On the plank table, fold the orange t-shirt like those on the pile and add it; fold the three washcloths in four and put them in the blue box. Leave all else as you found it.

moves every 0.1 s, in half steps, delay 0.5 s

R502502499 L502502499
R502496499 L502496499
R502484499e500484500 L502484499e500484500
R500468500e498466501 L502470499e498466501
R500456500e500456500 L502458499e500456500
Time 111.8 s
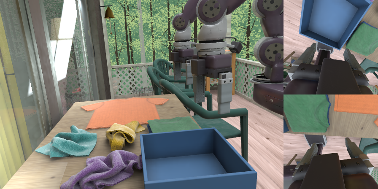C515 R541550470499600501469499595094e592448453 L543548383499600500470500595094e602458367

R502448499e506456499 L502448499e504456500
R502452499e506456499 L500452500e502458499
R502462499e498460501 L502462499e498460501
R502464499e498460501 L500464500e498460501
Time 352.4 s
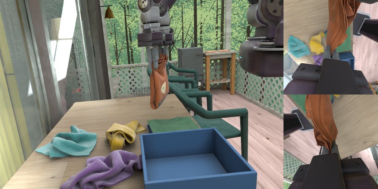C515 R523534492500600500406500535009e576431489 L511531459500600500594500465008e554431427

R512500481500512500500 L500502488500512500500
R520502460500524500500 L497502476500522500500
R523500450500528500500 L498500471500526500500
R524500452500526500500 L498500471500528500500
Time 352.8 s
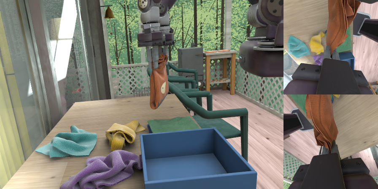C515 R523534492500600500406500535009e576431489 L511531459500600500594500465008e554431427

R526500454500526500500 L496500474500528500500
R523502453499528498500 L496502474500526500500
R523502453499528498500 L498502473500526500500
R524500452500528500500 L497502472500528500500
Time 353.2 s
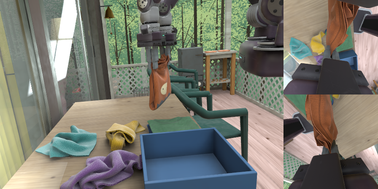C515 R526534487500600500411500545009e577430487 L510531456500600500589500455008e554430426

R526500454500526500500 L498500473500528500500
R524502455500526500500 L498500473500526500500
R522502456500528500500 L498502473501526502500
R523502453499528498500 L498502473501526502500
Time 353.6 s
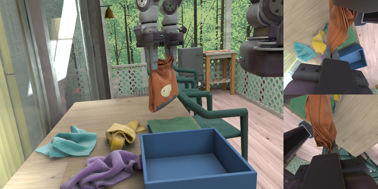C515 R531534477500600500422500563009e580428482 L509531450500600500578500438008e553429423

R518502449499526498500 L500502474500528500500
R516504446500528500500 L501504476500528500500
R514506442498528501500 L501506476498528501500
R512506443498528501500 L501506476498528501500
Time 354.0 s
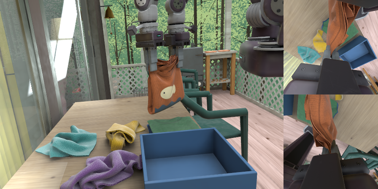C515 R536534467500600501436499577009e583427477 L508531444500600500564500423008e553428420

R513506445500528500500 L503506475500526500500
R515506444500528500500 L504506476500526500500
R512504443498528501500 L502506477500528500500
R512504443498528501500 L501504476500528500500
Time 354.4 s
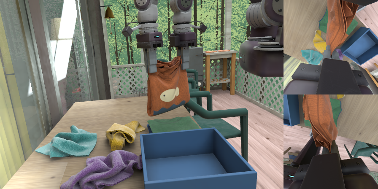C515 R539535455500600501454499589009e584427471 L508532438500600501547501412008e553428417

R513506445499526498500 L501504476500526500500
R512506448497524499500 L502506477500526500500
R508504467498516501500 L503504486500516500500
hold
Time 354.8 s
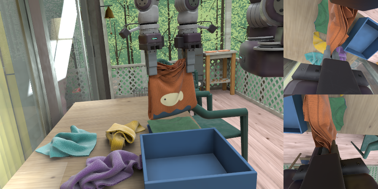C515 R542536442500600501473499596009e585428464 L508533433500600500527500404008e553427414

hold
hold
hold
hold
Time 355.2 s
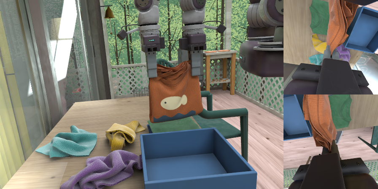C515 R544537431500600500491500600009e585430458 L508534428500600501508500400008e553427412

L500502500500502500500
hold
hold
R503502501500502500500 L503500501
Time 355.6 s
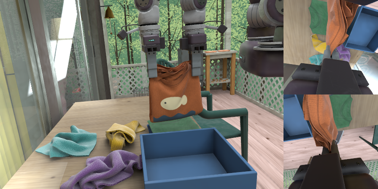C515 R544537431500600500492500600009e585430458 L508534428500600500508500400008e553427412

hold
hold
hold
hold
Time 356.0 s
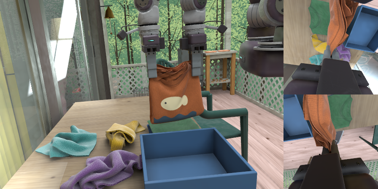C515 R544537431500600500492500600009e585430458 L508534428500600500507500400008e553427412

hold
hold
hold
hold
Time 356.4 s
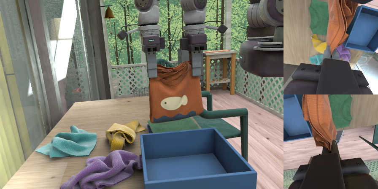C515 R544537431500600500493500600009e585430458 L508534428500600500507500400008e553427412

hold
hold
hold
hold
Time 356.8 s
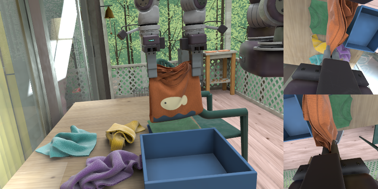C515 R544537431500600500493500600009e585430458 L508534428500600500507500400008e553427412

hold
hold
hold
hold
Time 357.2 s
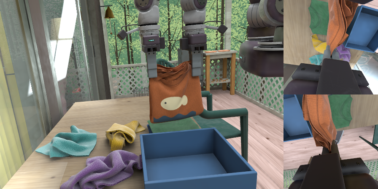C515 R544537431500600500493500600009e585430458 L508534428500600500507500400008e553427412

hold
hold
hold
hold
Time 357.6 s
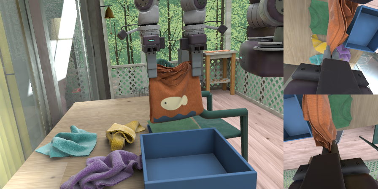C515 R544537431500600500493500600009e585430458 L508534428500600500507500400008e553427412

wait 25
R502504487 L503504489
R501506476 L502506477
R504506472 L502506473
R504506472 L502506473
R503506475 L502506473
R503508475 L502506473
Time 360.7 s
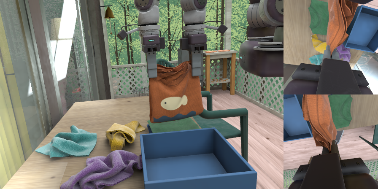C515 R544537431500600500493500600009e585430458 L508534428500600500507500400008e553427412

R502508473 L502506473
R502508473 L503508475
R502512477 L504512479
R503516482 L503516482
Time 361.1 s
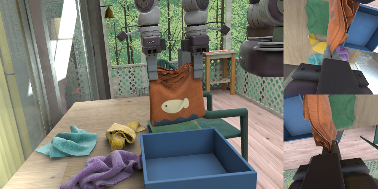C515 R545538425500600500493500600009e585432454 L508535422500600501507501400008e553427409

R502520485 L504520483
R503520486 L503520486
R502520485 L502520485
R503520486 L503518486498502501500
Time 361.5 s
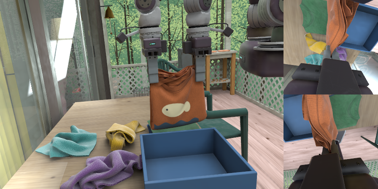C515 R545539419500600500493500600009e584434451 L508536416500600501507501400008e552427406

R502520492 L502520492497502499500
R502522499496500500500 L502522499496500500500
R499522503 L502522503496500500500
R501522506494500499500 L501522506496500500500
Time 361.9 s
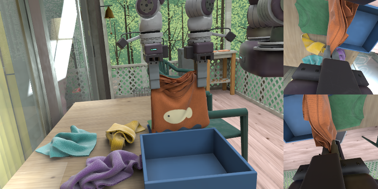C515 R545543415500600500493500600009e583437448 L509540412500600500507500400008e550429405

R502520511493502500500 L499520510493500500500
R501518516491502501500 L499518517491500501500
R500516519490500499500 L499518522491500501500
R501516521490500499500 L502518522490500499500
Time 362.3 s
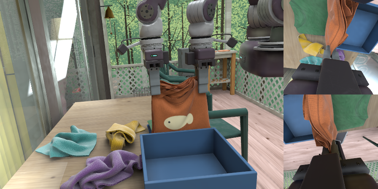C515 R545548413500600499493501600009e582440446 L509545410500600499507499400008e548431405

R501518521490500499500 L501516521490500499500
R499518522490500499500 L501516521490502499500
R499516522490500499500 L499518522491502501500
R501516521491502501500 L501518521491500501500
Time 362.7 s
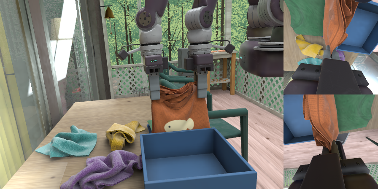C515 R545552415500600494493506600009e580442447 L508549412500600494507494400008e545434408

R499516522491502501500 L499516522491500501500
R499516522488500500500 L500516523493500500500
R499516522487500498500 L499516524492500498500
R500516523487500498500 L500518523490500499500
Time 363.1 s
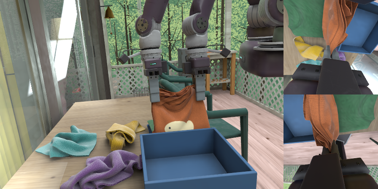C515 R545555420501599487493513599009e578442451 L508552417501599486507486401008e543438414

R499516522488500500500 L500518523491500501500
R499516522488500500500 L500516523491500501500
R501516521490500499500 L500516523490502499500
R499516522488500500500 L500518523490502499500
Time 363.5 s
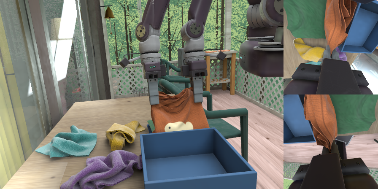C515 R544559424501598480493520598009e576444455 L508556422501598480507480402008e542442419

R499514522488500500500 L499518522493500500500
R500514523488500500500 L499516524493500500500
R500516523488500500500 L499518524491500501500
R500518526487500498500 L500520526491500501500
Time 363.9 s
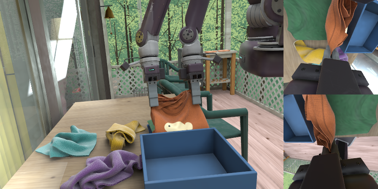C515 R544562429502596471493529596009e574446461 L507559427502596473507473404008e540447425

R500520526487500498500 L500520526493500500500
R499520524487502501500 L500520526493500500500
R499518524487502501500 L500520526493500500500
R500518526487500498500 L500522526493500500500
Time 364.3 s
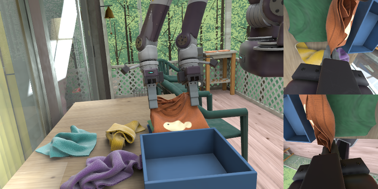C515 R544565434502593464493536593009e573450466 L507563432503594467506466406008e539452431

R500520526487500498500 L500522526493502500500
R500518523488500500500 L500518523493502500500
R501512513 L501512513496500500500
R500504504
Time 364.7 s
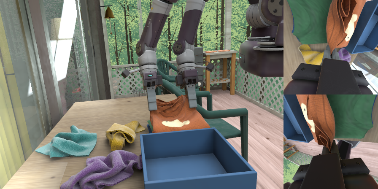C515 R543569440503589455494545589009e571455473 L507567438503592461507461408008e538459437

R502502499500500500500
hold
hold
hold
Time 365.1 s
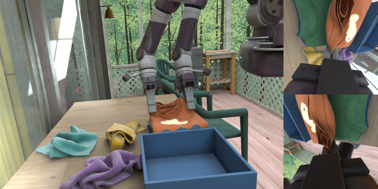C515 R543573445504585447494553584009e569461479 L506571444503589455506455411008e538466443

hold
R503502501
hold
hold
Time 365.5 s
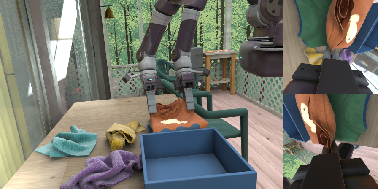C515 R543574446504584446494554584009e568461480 L506572444503589455506455411008e538467443

hold
R499504503 L499504503
R500508507497500499500 L500510507
R501510509 L501512509503500501500
R501512509 L501512506
R501512506 L503512505503500501500
R501510506 L501512506503498501500
R500510507 L501512506503498501500
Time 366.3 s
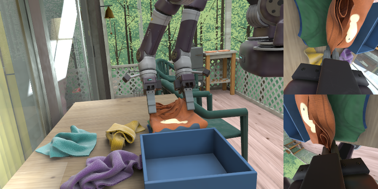C515 R543574446504584446494554584009e568462480 L506572444503589455506455411008e538467443

R500512507 L501512506503500501500
R501514506 L501514506
R501514506500500500510 L500512504502500499503
L501508502
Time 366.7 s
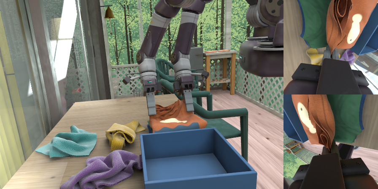C515 R543576448504584445494555583009e567464482 L506575446503590456506456410008e538469444

R501500502500500500505 L501502502503500501511
hold
R503498501500500500511 L503498501500500500511
hold
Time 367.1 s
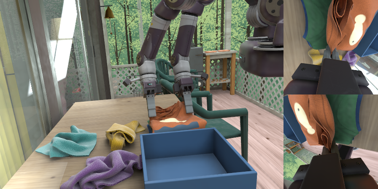C515 R543579450504584445494555583009e566466483 L506577448503591458507458410008e537471444

R500500500500500500512 L501500502500500500511
R500500500
R501498502 L502498499
L502498499
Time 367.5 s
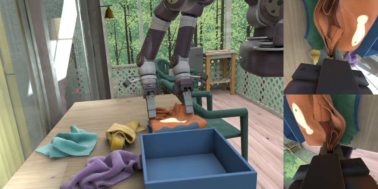C515 R542579451504584445494555583022e566467484 L506578448503591459507459409022e537472444

hold
hold
R501502506511500503500 L502502508507500500500
R499504514521500504500 L502504515515500502500
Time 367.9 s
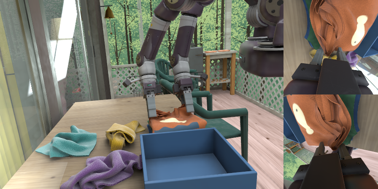C515 R542579451504584445494555583045e566466484 L506578448504591459507459409044e537472445

R499504517525498503500 L503504517518500503500
R499504517526498500500 L503504517517500501500
R497504518526500500500 L504502518517500501500
R497506518525500503500 L503504520517500501500
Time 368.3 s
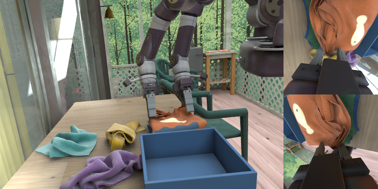C515 R542579451504584446494554584045e566466484 L506577449504591460507459409044e537471444

R498506520521500504500 L503504520514500503500
R498506520517500501500 L503504520511500503500
R498506523516500499500 L502504522510500501500
R498506523514500501500 L500506523510500501500
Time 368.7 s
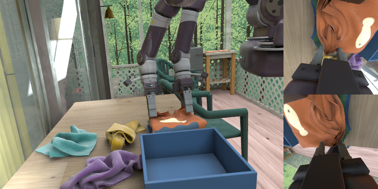C515 R542579455503593462493538592045e567462480 L506578452502596471507471404044e538469443

R498506523514500501500 L500506523510500501500
R498504523513500502500 L502504522510500501500
R499504522510500501500 L501504521
R500504519506500501500 L501504521504500500500
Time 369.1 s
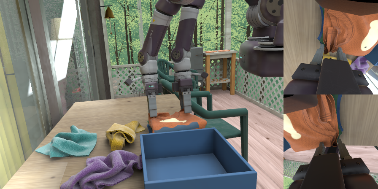C515 R541580460502597476492524597045e565460477 L507579457501598481507481402044e538467442

R502506518503500501500 L501506521
R500504519503500501500 L500504519503500501500
R501502521503500501500 L500504519503500501500
R500502519503500501500 L502504518
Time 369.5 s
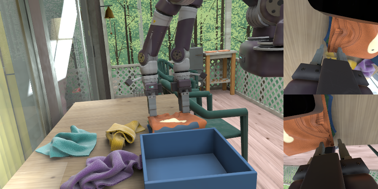C515 R540581465501599485492515599045e563459476 L507579462500599487507487401044e538467443

R500504519503500501500 L501504521503500501500
R501502521503500501500 L499500522
R501488521 L499488522
R500472519 L500472519
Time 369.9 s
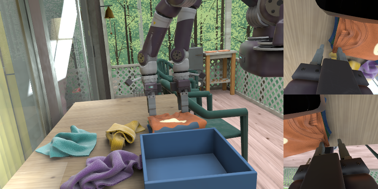C515 R539581469501599488492512599045e562459478 L506580467500599489507489401044e539469444

R503460512 L500460512
R505458504 L502456503
R504456500 L502456499
R504456500502500499500 L502456499
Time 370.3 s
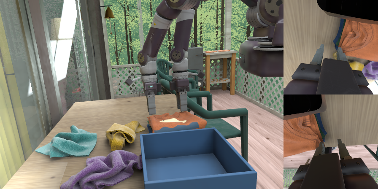C515 R539581473500599489492511599045e562459481 L506580471500600491507491401044e539471446

R504456500 L502456499
R504460500 L502460499
R503476498 L502474499
hold
